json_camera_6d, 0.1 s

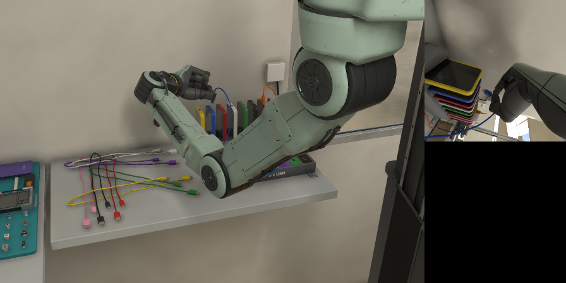R 9 -145 1456, 90 18 40, -25 -54 80, 0, tips 23 49 130, 25 63 132, 8 54 75, -14 52 67. Camera 1612, -1 -88 -47
{"arm": {"position": [0.009, -0.145, 1.456], "rotation": [-0.364, 0.823, 0.437, -0.253, -0.539, 0.803], "gripper": 0.000, "thumb": [0.023, 0.049, 0.130], "index": [0.025, 0.063, 0.132], "middle": [0.008, 0.054, 0.075], "ring": [-0.014, 0.052, 0.067]}}

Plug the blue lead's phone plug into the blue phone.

{"arm": {"position": [0.006, -0.146, 1.456], "rotation": [-0.287, 0.868, 0.405, -0.338, -0.487, 0.805], "gripper": 0.000, "thumb": [0.025, 0.064, 0.120], "index": [0.028, 0.048, 0.122], "middle": [0.008, 0.054, 0.075], "ring": [-0.014, 0.051, 0.068]}}
